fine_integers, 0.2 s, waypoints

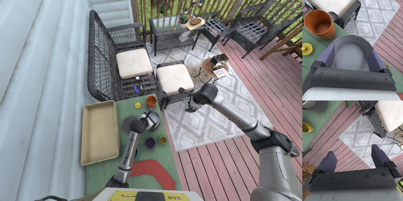R 470 -233 285, 14 8 -99, 96 -27 11, 94. L 402 -1 141, 49 -51 -71, -72 -70 0, 89. Base. Camera 219 2 874, 40 1 -92, 4 -100 0
46999,-23324,28510,24726,18888,2511,9400,40228,-119,14137,24451,-10267,10143,8857,0,0,0

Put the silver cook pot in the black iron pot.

47017,-23320,28519,24726,18888,2515,9400,40228,-119,9537,24529,-10161,10167,9400,4,4,-2
